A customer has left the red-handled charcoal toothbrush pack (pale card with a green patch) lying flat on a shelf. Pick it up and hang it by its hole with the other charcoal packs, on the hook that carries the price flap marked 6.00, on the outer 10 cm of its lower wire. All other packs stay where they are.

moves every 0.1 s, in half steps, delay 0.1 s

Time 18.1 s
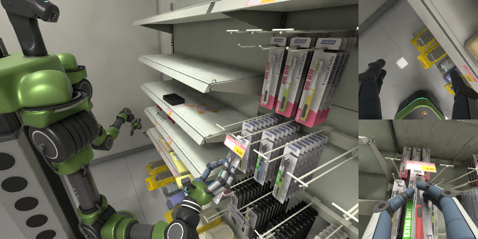C526 R536591356571436530528486405009t500484646i512505645m488516647e426652352 L414694568507597522595500469126t500575645i512426647m488426647e380649476

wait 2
R504500499
R511500500501498498500
R516500504
R516502504501498496500
R515506505504500495500
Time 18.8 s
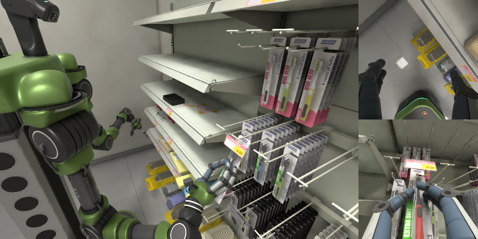C526 R538591357570435530529486405009t500484646i512505645m488516647e427652351 L414694568507597522595500469126t500575645i512426647m488426647e380649476

R515510505505500493500
R516510508505500491500
R518510509505500491500
R520510509506500489500
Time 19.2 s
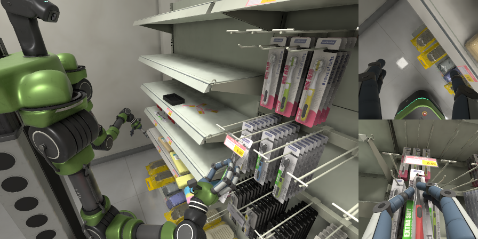C526 R541593358567432529528488405009t500484646i512505645m488516647e429652351 L414694568507597522595500469126t500575645i512426647m488426647e380649476

R522512510507502488500
R525510513509502486500
R530510517511504483500
R532508518511504481500
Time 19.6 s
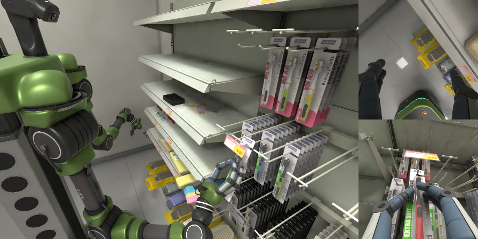C526 R545595360562426525527490404009t500484646i512505645m488516647e433652350 L414694568507597522595500469126t500575645i512426647m488426647e380649476

R534508519511504481500
R534508519511504481500
R532508518511504481500
R525508513507502486500
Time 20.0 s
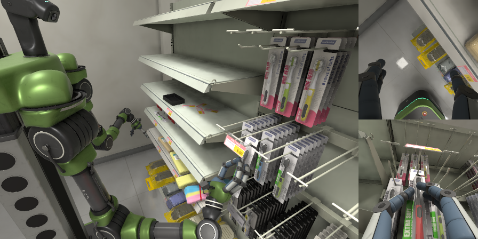C526 R550596363553418519523493403009t500484646i512505645m488516647e439651350 L414694568507597522595500469126t500575645i512426647m488426647e380649476

R516506508505502491500
R507504505
hold
R500500500
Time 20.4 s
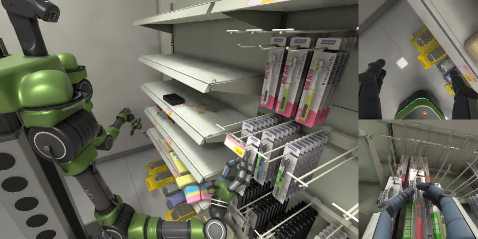C526 R553597365549414515522495403009t500484646i512505645m488516647e444650350 L414694568507597522595500469126t500575645i512426647m488426647e380649476

hold
hold
hold
Rt500502499m500497499
R497498497t500500499m500499500
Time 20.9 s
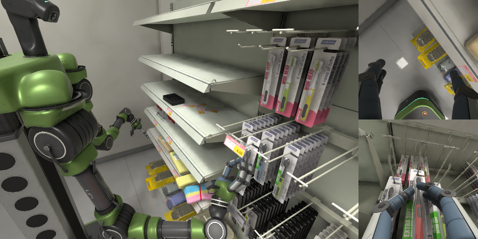C526 R553597365549414515522495403009t500484646i512505645m488516647e444650350 L414694568507597522595500469126t500575645i512426647m488426647e380649476

Rt500498500i500502500m500502500
Rt500497500i500503500m500503500
Rt500496500i500505500m500504500
Rt500493500i500513501m500508500
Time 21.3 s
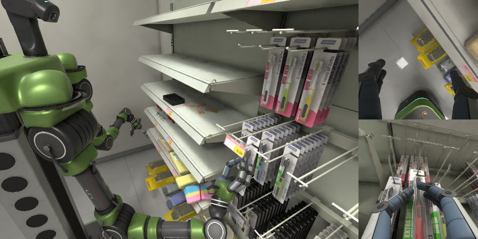C526 R553597365549414515522495403013t500482645i512506645m488518647e444650350 L414694568507597522595500469126t500575645i512426647m488426647e380649476

Rt500486500i500522501m500515500
Rt500481500i500527501m500520500
Rt500486500m500513500
Ri500512500
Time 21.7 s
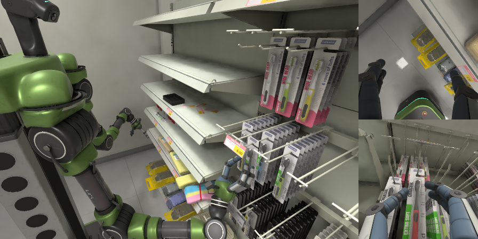C526 R553597365549414515522495403042t500469646i512525646m488531647e444650350 L414694568507597522595500469126t500575645i512426647m488426647e380649476

hold
hold
hold
Ri500501500
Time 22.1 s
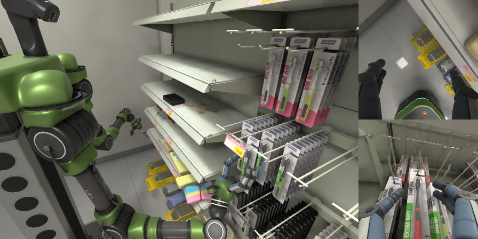C526 R553597365549414515522495403059t500461646i512537646m488537647e444650350 L414694568507597522595500469126t500575645i512426647m488426647e380649476

hold
R496498499
R491500495
R482502491
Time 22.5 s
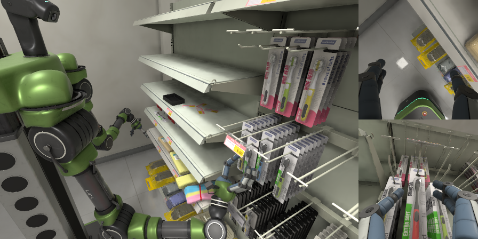C526 R553597365549414515522495403059t500461646i512537646m488538647e444650350 L414694568507597522595500469126t500575645i512426647m488426647e380649476

R466506481
R446512472
R422518461501500498500
R402524452
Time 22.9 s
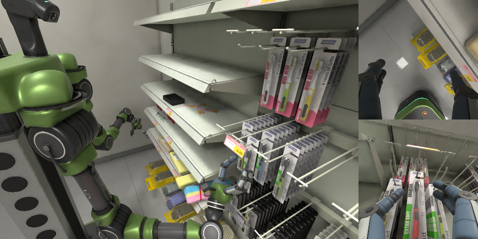C526 R549598363549414515522495403059t500461646i512538646m488538647e440651350 L414694568507597522595500469126t500575645i512426647m488426647e380649476

R393528449
R397528450
R415522459
R439516469
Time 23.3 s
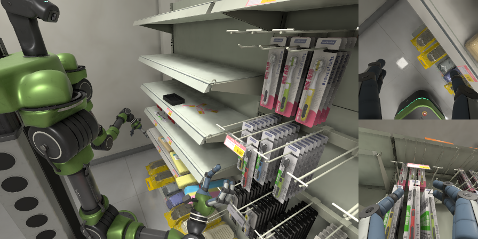C526 R532603355549414515522495403059t500461646i512538646m488538647e426652352 L414694568507597522595500469126t500575645i512426647m488426647e380649476

R463510480
hold
hold
hold
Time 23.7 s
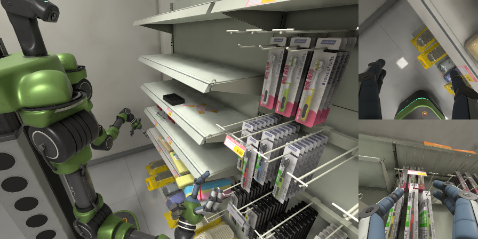C526 R524605351549414515522495403059t500461646i512538646m488538647e420652354 L414694568507597522595500469126t500575645i512426647m488426647e380649476

hold
hold
hold
hold
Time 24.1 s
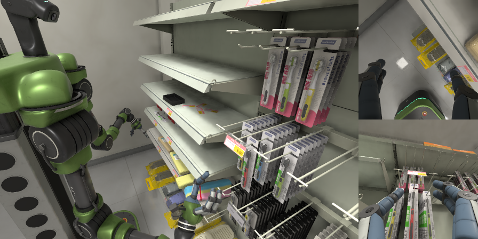C526 R524605351549414515522495403059t500461646i512538646m488538647e420652354 L414694568507597522595500469126t500575645i512426647m488426647e380649476

hold
hold
hold
hold
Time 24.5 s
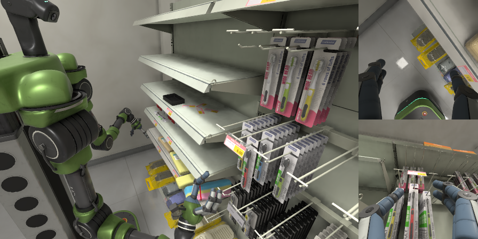C526 R524605351549414515522495403059t500461646i512538646m488538647e420652354 L414694568507597522595500469126t500575645i512426647m488426647e380649476

done
